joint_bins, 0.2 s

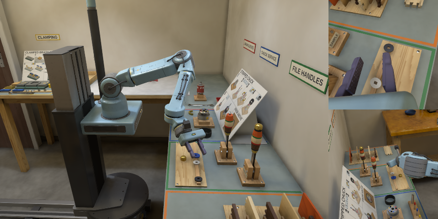R joints -3 70 -66 116 -13 -43 -88, 479 -441 92, 39 -75 -53, -89 -46 1, 38. Torso joints 514. Base. Camera 419 -1148 592, -6 91 -41, 100 6 -2

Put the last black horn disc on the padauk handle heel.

128 137 131 120 130 159 135 135 128 128 128 128
